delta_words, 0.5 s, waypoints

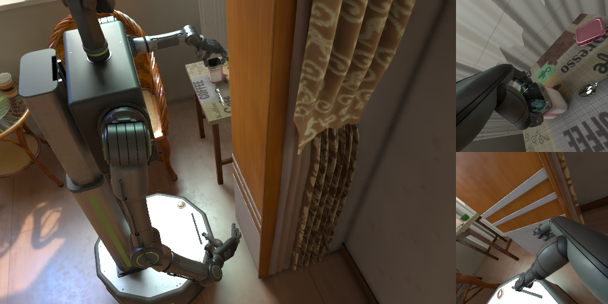R -94 1483 805, -35 39 85, 94 13 33, 114, tips 18 -13 147, 25 124 148, 5 124 149, -15 125 145, -34 123 122. L -122 1237 1679, -7 97 23, -95 0 -30, 67, tips 17 -16 148, 28 -100 149, 7 -100 149, -12 -51 67, -26 -49 60. Camera 1950, -3 76 65, 100 4 0

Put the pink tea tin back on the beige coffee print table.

R right 0t500500500i500500500m500499500r500500500l500500500 L down 4 near 1 tipaway 1 close 14t501488499i500506500m500506499r500500500l501501501
